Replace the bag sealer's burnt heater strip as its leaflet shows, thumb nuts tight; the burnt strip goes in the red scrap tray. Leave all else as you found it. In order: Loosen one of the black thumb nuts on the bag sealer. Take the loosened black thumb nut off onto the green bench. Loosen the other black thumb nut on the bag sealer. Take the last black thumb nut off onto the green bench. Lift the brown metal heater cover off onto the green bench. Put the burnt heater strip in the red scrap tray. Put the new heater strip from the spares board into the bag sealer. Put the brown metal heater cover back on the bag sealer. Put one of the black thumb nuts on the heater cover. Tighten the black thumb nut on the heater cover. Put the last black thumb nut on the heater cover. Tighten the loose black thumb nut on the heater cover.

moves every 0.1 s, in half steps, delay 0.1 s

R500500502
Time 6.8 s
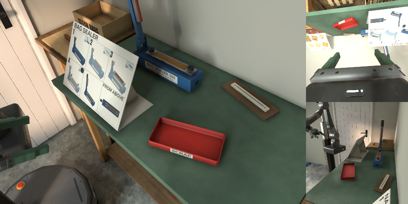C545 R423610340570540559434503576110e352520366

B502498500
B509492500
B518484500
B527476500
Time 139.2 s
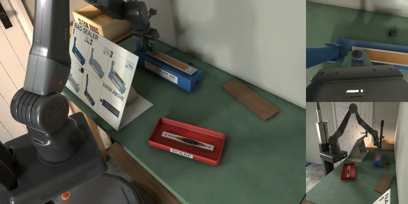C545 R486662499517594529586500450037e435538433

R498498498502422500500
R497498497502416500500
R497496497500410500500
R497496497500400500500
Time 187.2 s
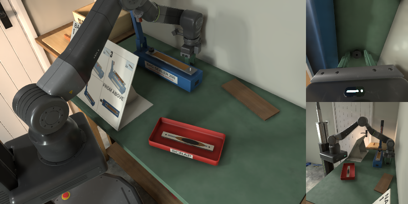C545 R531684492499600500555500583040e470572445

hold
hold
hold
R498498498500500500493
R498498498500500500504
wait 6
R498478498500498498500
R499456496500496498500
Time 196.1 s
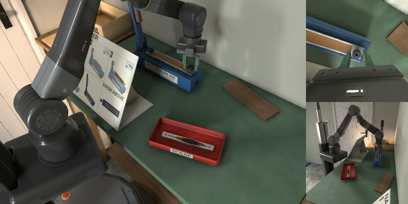C545 R527662458500600500598500479037e463546423

R498498498500382500500
R500498498500382500500
R500498498500382500500
R498500500500390500500
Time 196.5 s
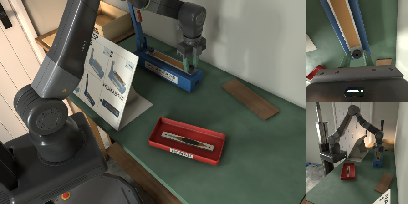C545 R527662458500600500578500563037e463546423

R498500498500428500500
R498498498500470500484
R498498498500492500500
R498498500502506498500
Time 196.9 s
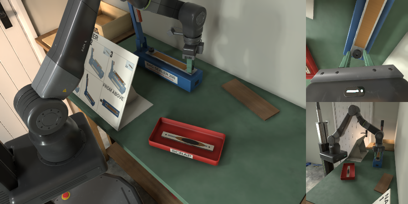C545 R527662458500600500533500594037e463546423

R498498500500548498500
R498498498500594500500
R498498498502614500493
R498498500500618500500
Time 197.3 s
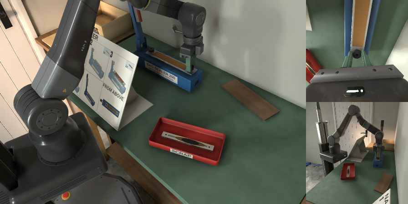C545 R527662458500600500563500578027e463546423

R498498500500618500500
R498498500500618500500
R500498500500620500500
R500498500502620500500
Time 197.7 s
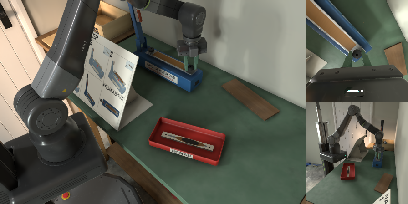C545 R527662458500600500600500500027e463546423

R500498500502618500500
R500498500500618500500
R500498500500618500500
R500498498500618500500
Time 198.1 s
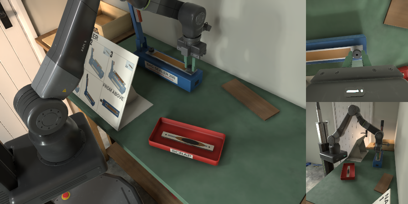C545 R527662458500600500563500422027e463546423

R500498498500618500500
R500498498500618500500
R500498498500620500500
R500498498500620500500
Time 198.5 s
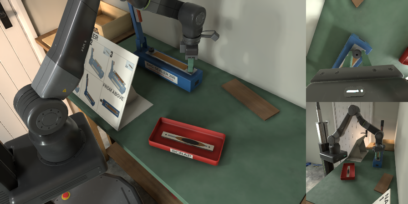C545 R527662458500600500480500402027e463546423

R500498498500618500500
R500498498500618500500
R500498498500618500500
R500498498500610500500
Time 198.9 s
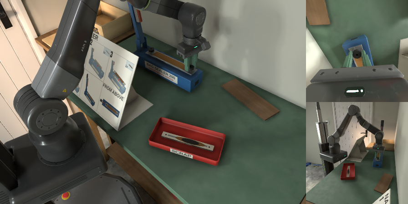C545 R527662459500600500411500455027e463546423

R498498498500572500500
R498498498500532500510
hold
R498498498500502500500
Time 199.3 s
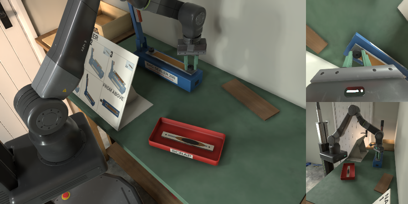C545 R527662459500600500400500508027e463546423

hold
hold
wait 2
R498498498500452500500
R498498498500402500500
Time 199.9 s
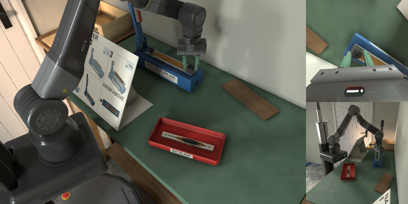C545 R527662458500600500400500509037e463546423

R500498498500382500500
R500500498500382500500
R498500500500382500500
R498498500500382500500
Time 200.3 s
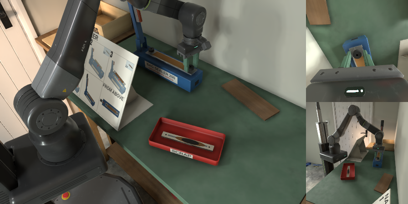C545 R527662458500600500424500435037e463546423

R498498498500382500500
R498498498500382500500
R498498498500382500500
R498498500500380500500
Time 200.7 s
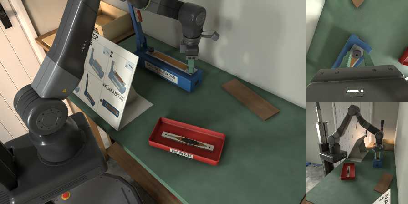C545 R527662458500600500502500400037e463546423

R498498500500380500500
R498498498500382500500
R498500498500382500500
R500500498500382500500
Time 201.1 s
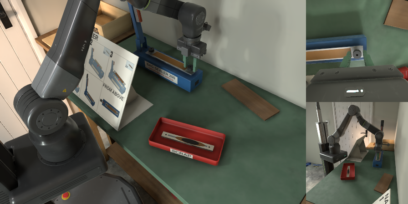C545 R527662458500600500580500439037e463546423

R500498500500382500500
R498498498500382500500
R498498498500382500500
R498498498502382500500
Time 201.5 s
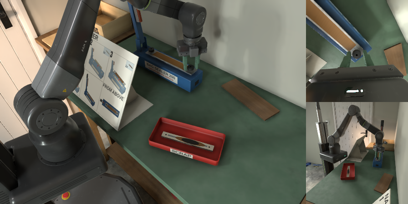C545 R527662458500600500597500523037e463546423

R498498500502382500500
R498498500500390498500
R498498500500428498500
R498498498500468500484
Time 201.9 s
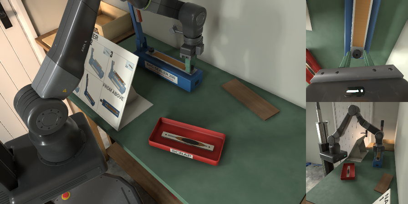C545 R527662458500600500545500589037e463546423

hold
R500500498500506500500
R498500498500550500500
R498498498500594500500
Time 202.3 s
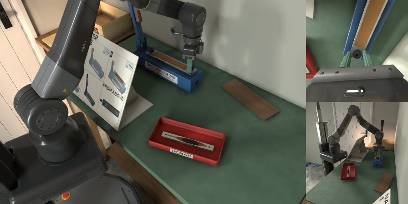C545 R527662458500600500534500594027e463546423

R498498500500614500500
R498498500500618500493
R498498500500618500504
R498498500500618500500
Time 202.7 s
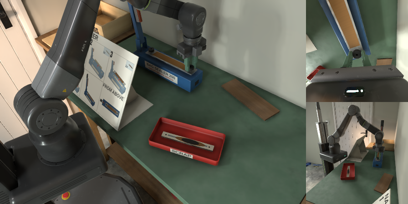C545 R527662458500600500590500543026e463546423

R498498500500618500500
R500498500500618500500
R500498500500620500500
R500498500502620500500
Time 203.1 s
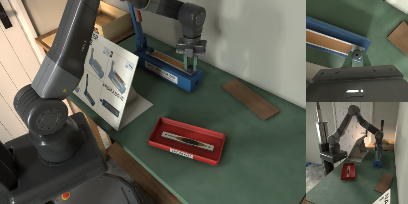C545 R527662458500600500590500457026e463546423

R500498498502618500500
R500498498502618500500
R500498498502618500500
R500498498502618500500
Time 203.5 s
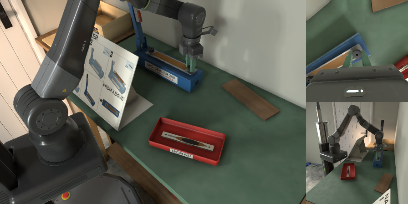C545 R527662458500600500523500403026e463546423

R500498498502618500500
R500498498502620500500
R500498498502620500500
R500498498500618500500
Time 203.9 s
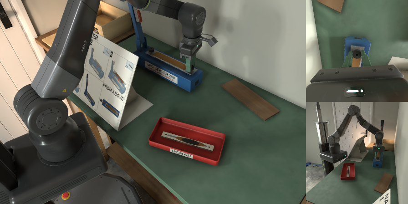C545 R527662458500600500439500421026e463546423

R500498498500618500500
R498498498500612500500
R498498498500572500500
R498498498500530500511
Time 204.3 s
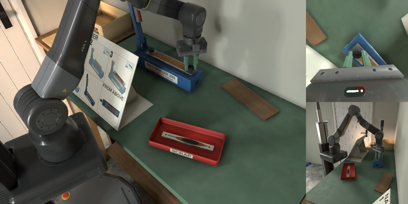C545 R527662458500600500400500496026e463546423

R498498498500510500500
R498498498500494500500
R498498498500450500500
R498498498500406500500
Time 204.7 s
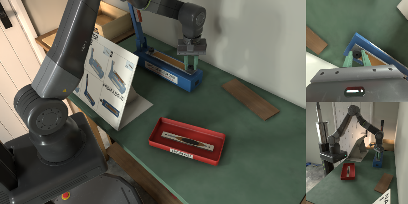C545 R527662458500600500400500507035e463546423

R498500498500386500500
R500500498500382500500
R500498498500382500500
R498498500500382500500
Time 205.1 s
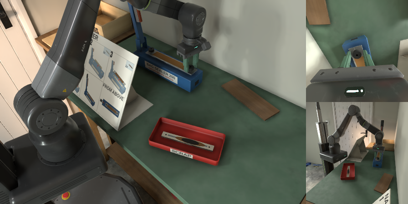C545 R527662458500600500424500435037e463546423

R498498500502382500500
R498498498502382500500
R498498498500382500500
R498498500500382498500
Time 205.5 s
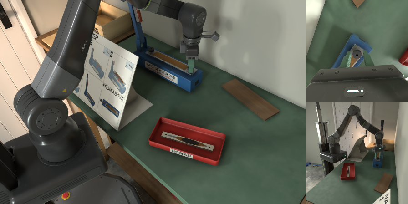C545 R527662458500600500503500400037e463546423

R498498500500382498500
R498498498500382500500
R500500498500382500500
R500500498500382500500
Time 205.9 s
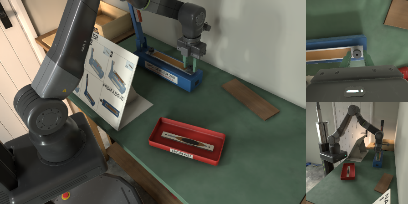C545 R527662458500600500579500439037e463546423

R498498498500380500500
R498498500500380498500
R498498500500382498500
R498498498500382500500
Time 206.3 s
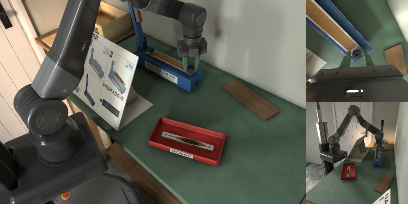C545 R527662458500600500597500524037e463546423

R498498498500382500500
R498498498500390500500
R498498500500428500500
R500498500500470500484
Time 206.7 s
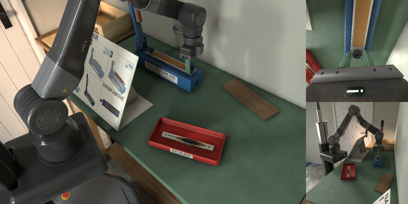C545 R527662458500600500545500589037e463546423

R498500498500492500500
R498500498500498498500
hold
hold
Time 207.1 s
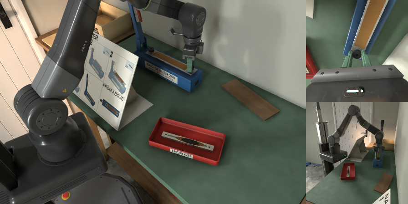C545 R527662458500600500532500595027e463546423

hold
R498498498502500500493
hold
hold
R498498498500550500500
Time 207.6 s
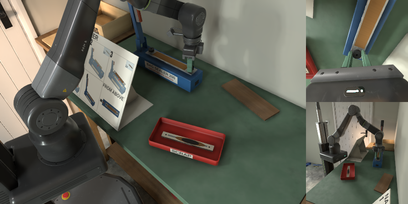C545 R527662458500600500532500595027e463546423

R498498498500598500500
R498498498500616500500
R498498498500618500500
R498498498500618500500
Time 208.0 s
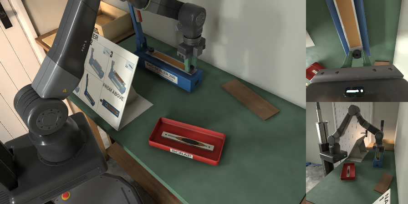C545 R527662458500600500585500553027e463546423

R498498498500618500500
R500498498500620500500
R500498498500620500500
R500498498500618500500
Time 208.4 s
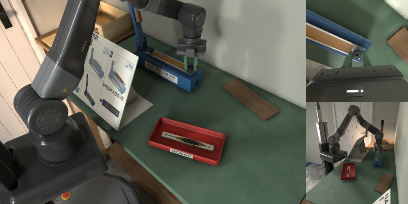C545 R527662458500600500594500467027e463546423

R500498498500618500500
R500498498500618500500
R500498498500618500500
R500498498500618500500
